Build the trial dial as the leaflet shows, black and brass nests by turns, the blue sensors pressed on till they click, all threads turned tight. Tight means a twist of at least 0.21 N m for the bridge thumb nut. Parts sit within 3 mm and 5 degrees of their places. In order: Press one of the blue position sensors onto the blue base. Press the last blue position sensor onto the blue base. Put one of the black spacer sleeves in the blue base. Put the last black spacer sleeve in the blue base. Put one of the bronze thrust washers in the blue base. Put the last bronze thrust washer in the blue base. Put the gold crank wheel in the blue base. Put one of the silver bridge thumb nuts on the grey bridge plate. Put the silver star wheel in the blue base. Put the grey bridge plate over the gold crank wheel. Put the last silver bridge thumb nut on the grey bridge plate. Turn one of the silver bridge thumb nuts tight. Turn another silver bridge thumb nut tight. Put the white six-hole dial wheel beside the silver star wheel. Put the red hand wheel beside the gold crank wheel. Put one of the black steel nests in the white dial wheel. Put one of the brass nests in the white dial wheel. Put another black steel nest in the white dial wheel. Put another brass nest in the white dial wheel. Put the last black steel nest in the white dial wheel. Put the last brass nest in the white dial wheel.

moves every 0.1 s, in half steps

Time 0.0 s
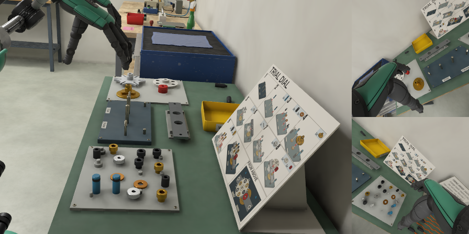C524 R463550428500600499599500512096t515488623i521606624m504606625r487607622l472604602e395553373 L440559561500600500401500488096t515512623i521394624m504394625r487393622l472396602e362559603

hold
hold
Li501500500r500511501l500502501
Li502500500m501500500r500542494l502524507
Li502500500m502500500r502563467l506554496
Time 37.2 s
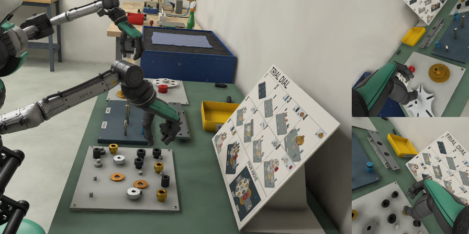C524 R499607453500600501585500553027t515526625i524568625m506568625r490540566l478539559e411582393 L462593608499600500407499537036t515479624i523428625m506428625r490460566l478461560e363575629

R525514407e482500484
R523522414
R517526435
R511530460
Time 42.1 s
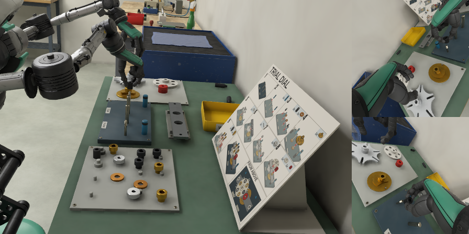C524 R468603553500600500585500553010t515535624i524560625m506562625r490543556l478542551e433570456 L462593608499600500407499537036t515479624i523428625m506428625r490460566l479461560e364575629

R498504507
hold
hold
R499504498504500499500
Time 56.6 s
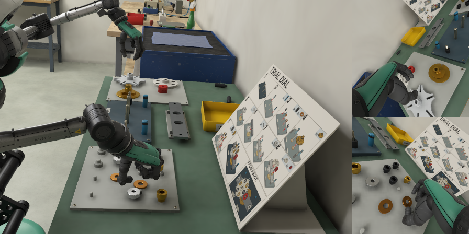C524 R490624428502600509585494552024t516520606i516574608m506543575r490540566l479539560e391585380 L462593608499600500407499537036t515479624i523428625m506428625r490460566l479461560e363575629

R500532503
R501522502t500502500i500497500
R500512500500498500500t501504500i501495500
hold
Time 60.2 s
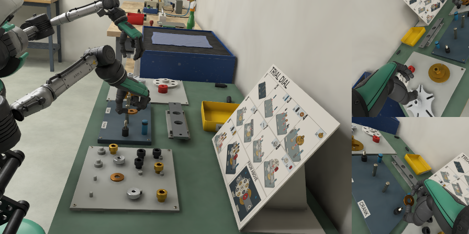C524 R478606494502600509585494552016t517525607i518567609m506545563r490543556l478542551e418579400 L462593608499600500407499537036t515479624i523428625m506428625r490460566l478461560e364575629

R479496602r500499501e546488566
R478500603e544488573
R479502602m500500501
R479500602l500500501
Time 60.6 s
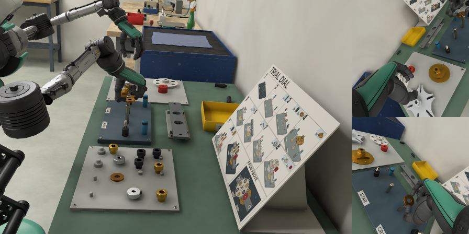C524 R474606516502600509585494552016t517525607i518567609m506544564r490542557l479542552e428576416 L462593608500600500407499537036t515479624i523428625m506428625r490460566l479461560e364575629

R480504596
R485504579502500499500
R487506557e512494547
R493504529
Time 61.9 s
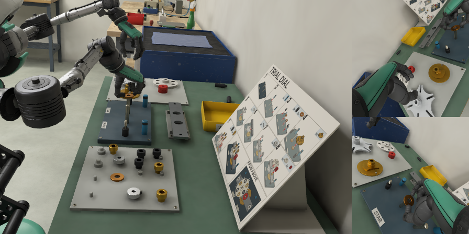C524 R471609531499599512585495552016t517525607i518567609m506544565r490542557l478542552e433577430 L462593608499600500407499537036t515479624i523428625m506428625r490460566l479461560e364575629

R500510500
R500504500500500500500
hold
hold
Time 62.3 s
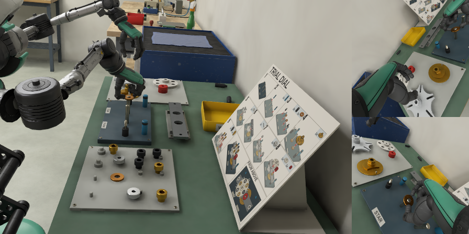C524 R471610531499599512585495552016t517525607i518567609m506544565r490542557l478542552e433578430 L462593608499600500407499537036t515479624i523428625m506428625r490460566l478461560e364575629

R498522501t499503498i500495498m500500501r500500501 L500492484500498500500
R498544501l501499501 L502488465500494500500
R500558500 L503490441500490500500
R500556500t500502498i501496498 L505498424500486500500
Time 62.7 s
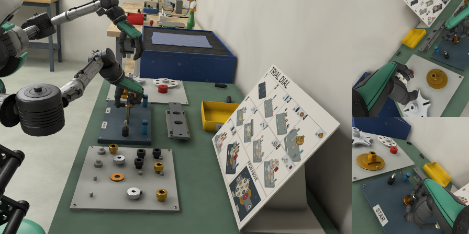C524 R471620531499599512585495552013t517526606i518563607m506544565r490542558l479541553e433582429 L463592599500600500405499531036t515479624i523428625m506428625r490460566l479461560e365574629

R500546500t501500500i500502501l500501500e499516496 L504518419500484500500
R500532500t500498501i499505502 L505540427500484500500
R502514499t500497501i499505501 L504560448500486500500
R500504500t500496501i499506501m500500501 L502572468499486498500
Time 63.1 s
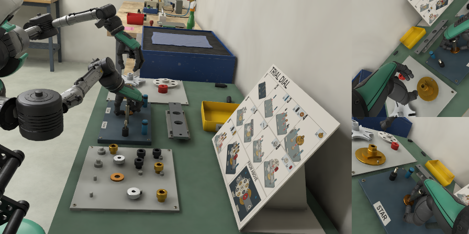C524 R471625531499599512585494552017t517523607i517566607m506544566r490542558l478542553e432584429 L464601586500600501402499521036t515479624i523428625m506428625r490460566l479461560e368575628

Rt500496500i499507501 L500564484499488498500
R500498500i499508502 L501548494500492500500
R500476500t499499500i499505501m500499502r500499502l500499501 L502526499
R500448500i500501500m500499503l500498503
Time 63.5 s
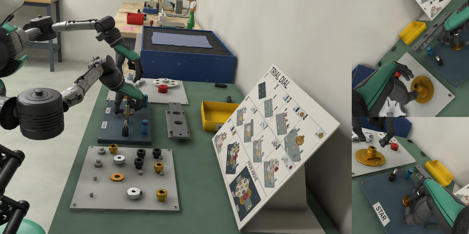C524 R471622531499599512585495552024t516520607i516574609m506544568r490542560l478541554e433584429 L464610584500600500401500515036t515479624i523428625m506428625r490460566l479461560e367577629

R499422493t500501500i500499499m500499505l500499503
R501412482t500499500i500500499m500500505r500500502l500499504e496458488
R503434446499498498500t500499499m500500504l501499503
R504468409499496498500r500500502l501499503
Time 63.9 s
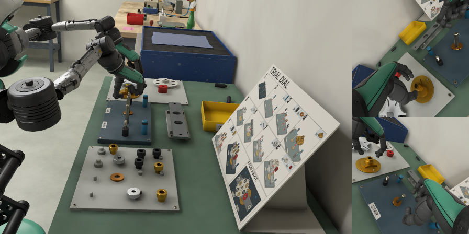C524 R472607524500599511585494553024t516520606i516574608m506543573r490541562l479539558e431577425 L464610584500600500401500516036t515479624i523428625m506428625r490460566l479461560e367577629

R505490388500496500500r500500502
R506496387500494500500m500500501 L499498498
R503500389497494500500r500500502e448508411
R504502391497496500500e443502417
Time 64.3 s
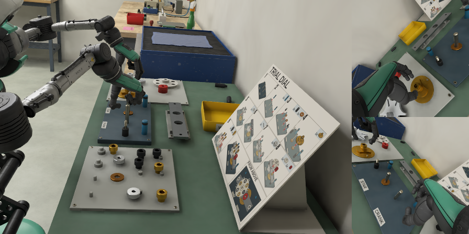C524 R472607500500599511583494556024t516520606i516574608m506543574r490541564l479539559e422579406 L464610584500600500401500516036t515479624i523428625m506428625r490460566l479461560e367577629

R504500391497496500500
R506502390498496501500r500499501
R506504390500496500500
R505506388499496498500
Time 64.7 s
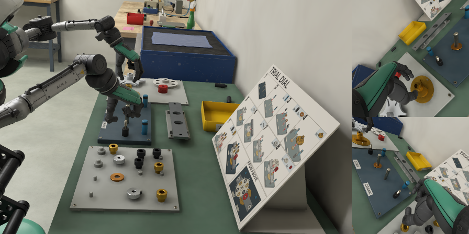C524 R473607476500599511581493558024t516520606i516574608m506543574r490540566l479539560e408581390 L464610584500600500401500516036t515479624i523428625m506428625r490460566l479461560e367577629

R504508391497494500500
R504512391498494501500
R506516393498496501500
R506520393499496498500
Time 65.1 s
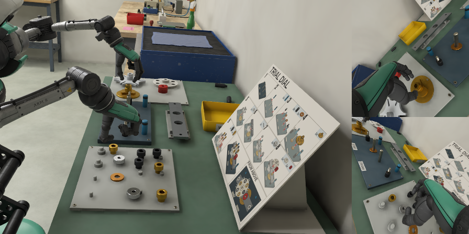C524 R474610452500599510579494561024t516520606i516574608m506543574r490540566l479539560e394583381 L464610584500600500401500516036t515479624i523428625m506428625r490460566l479461560e367577629

R505530395499496498500
R504540404498496501500
R501546432498496501500 L500500500
R501546460
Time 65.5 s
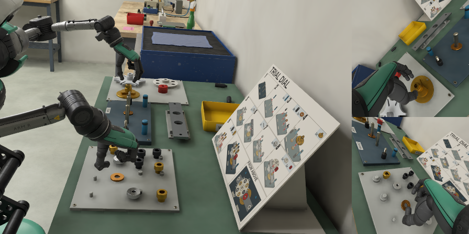C524 R475618436500600510577494563024t516520606i516574608m506543574r490540566l479539560e383583377 L464610584500600500401500516036t515479624i523428625m506428625r490460566l479461560e367577629

R502530483499498498500
hold
hold
hold
R500516503 L500522500
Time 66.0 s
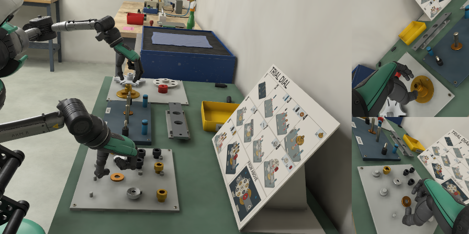C524 R475621434501600509577493564024t516520606i516574608m506543574r490540566l479539560e382584377 L464610584500600500401500516036t515479624i523428625m506428625r490460566l479461560e367577629

R501530504 L500546500500498500500t500498500i500502500m500502500
R501532504 L500550503t500496500i500504500m500504500
R500522503t500502501i500497500 L500538503i500504500m500504500
Rt501504501i501495500 L500520500t500497500i500504500m500504500e498496501
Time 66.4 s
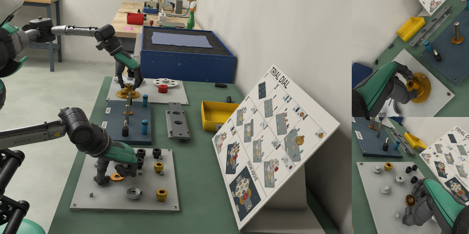C524 R475627434501600509577493564023t516520606i516573608m506543574r490540566l479539560e382584377 L464619585500600501401500515029t515475624i523431625m506431625r490460566l479461560e366579629

Ri501495500 Lt500497500i500504500m500504500
R500506500t501503500i501495500 Lt500497500i500504500m500504500
Rt500503500 L500500500t500497500i500504500m500504500
Rt500503500 Lt500501500i500499500m500499500
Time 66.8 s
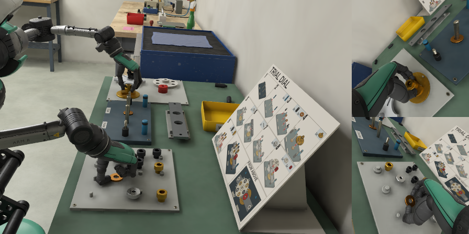C524 R475627434501600509577494564017t517523606i518567608m506543574r490540566l479539560e382584377 L464620584500600500401500515023t515473624i524435625m506435625r490460566l479461560e366578629

R500504500t500503499i500496498 Lt501491498i499504499m500504499r500500499l500499499
Rm500500499r500500499l500500499 Lt502480494i499509497m500509496r500500497l501500497
R500502500t500503499i501494498m500500498 Lt502473490i498514495m500513494l501500497
R500500500i501493498m500500497r500500498l500501498 Lr500500497l501499497
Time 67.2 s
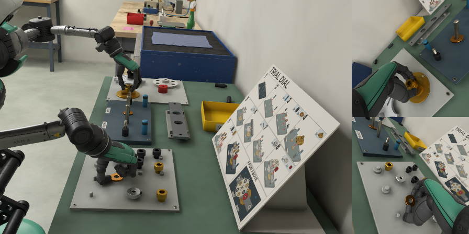C524 R475627434501600509577494564016t517524606i517568608m506543573r490540565l479539559e382584377 L464620585500600501401500515020t516471624i524436625m506436625r490460563l479461557e366578629

R500498500t500504499i501492497 Lt502474491i498514496m499513495r500500497l501499497
R500494500m500500498
R500490500t500505498i502491496r499501499l500500499 Lr500500497l500500498
R500484500t500506497i502491496r499501498
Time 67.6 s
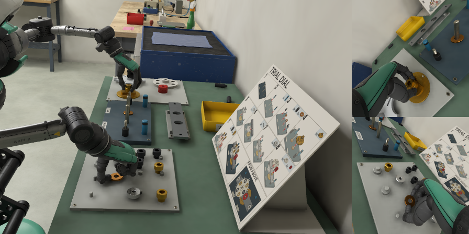C524 R475627434501600509577494564016t517524607i517567608m506543571r490540563l479540557e382584377 L464620584500600501401500515019t515471624i524437625m506437625r490460560l479460554e366578629

R500484500t500507497i502490496m500500499l500500499 Lr500499497l500500498
R500488500l501500499
Rt499508497i501489496m500500498r500500499l501500499
Rt499509496i501489495l500500499 Lr500499499l500499499
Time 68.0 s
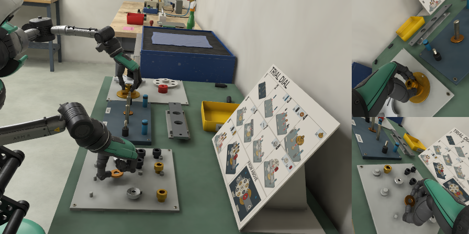C524 R475624434501600509577494564016t518524607i517567608m506543569r490541562l479540556e382584377 L464620584500600500401500515019t515471624i524437625m506437625r490459557l479460552e366578629

Ri502488495r500500498l500501498
R498496501t500510495i502487494m500501498r500501498
R498480504500502500500t500511495r500501498 Lm500512495r499499499l500499499
R497460513m500501498r500501498l500500499
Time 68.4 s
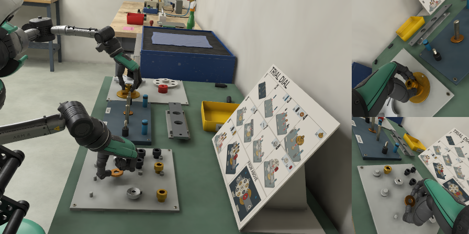C524 R475622435501600509577494563016t517524607i517567608m506544567r490542559l478541554e383584377 L464620584500600500401500515019t515471624i524437625m506437625r490458556l478459551e366578629

R499446537500504500500t500512495i503486493m500500498l500500498e521488506
R496440562t500513495i503485493m500500498r500501498
R494448582500504500500t500513494m500500498r500501498l500501498
R495464592500506500500
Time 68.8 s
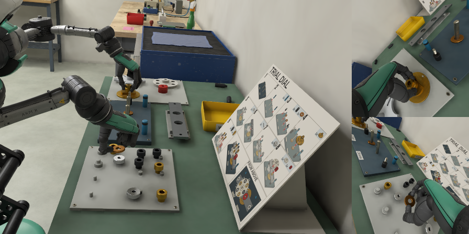C524 R475611446501600509579494561016t517524607i518567608m506544565r490543557l478541552e389582379 L464620584500600500401500515019t515471624i524437625m506437625r490458556l478458551e366578629

R496474596t500512494i502486493m500501498
R495478599500504500500
R494484600500504500500t500511495i502487494r500500499e559488535
R494490600500506500500e561488541
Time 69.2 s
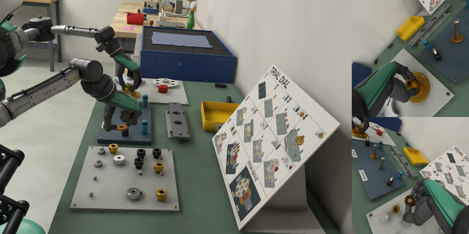C524 R474607467501600509581494559017t517524607i517567608m506545563r490543556l478542551e401581386 L464620584500600501401500515019t515471624i524437625m506437625r490458556l478458551e366578629

R494492600e562492548
R494496600502504499500e561496553
R495496599502506499500e559492557
R493500599e559492566
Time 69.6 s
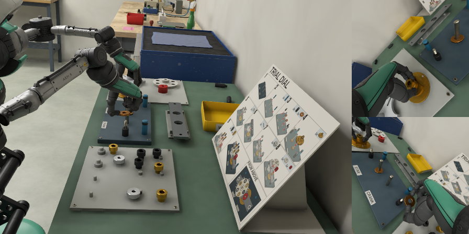C524 R473606486501600509583494556017t517524607i517567608m506545563r490543556l478542551e415579397 L464620584500600501401500515019t515471624i524437625m506437625r490458556l478458551e366578629

R494500597500504500500e555490571
R494502595500504500500
R495506576502504499500
R497506554502504499500
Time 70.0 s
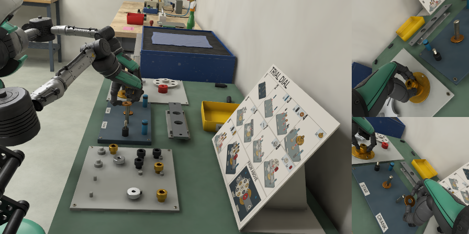C524 R472606509501600509584494553017t517524607i517567608m506545563r490543556l478542551e425578411 L464620585500600500401500515019t515471624i524437625m506437625r490458556l478458551e366578629

R499506527
hold
hold
hold
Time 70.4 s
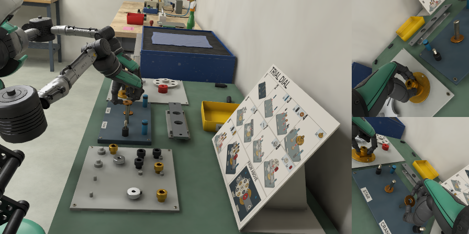C524 R472607512502600509585494552017t517524607i517567608m506545563r490543556l478542551e427578414 L464620584500600501401500515019t515471624i524437625m506437625r490458556l478458551e366578629

R500498500
hold
R500500500501500502500
R502504499508500507500
R503510497509500508500
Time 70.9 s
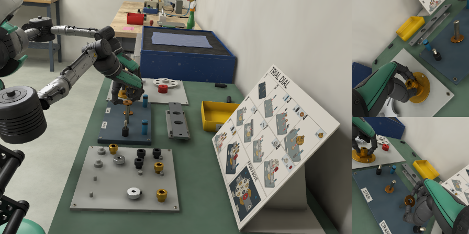C524 R472608512500599511585494552017t517524607i517567608m506545563r490543556l478542551e427579414 L464620585500600500401500515019t515471624i524437625m506437625r490458556l478458551e366578629

R503516497
R500514500
R498508501
hold
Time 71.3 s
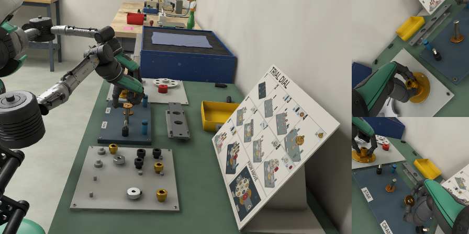C524 R472610512498599513585495552017t517524607i517567608m506545563r490543556l478542551e426581413 L464620585500600500401500515019t515471624i524437625m506437625r490458556l478458551e366578629

hold
hold
R500522500
R500544500
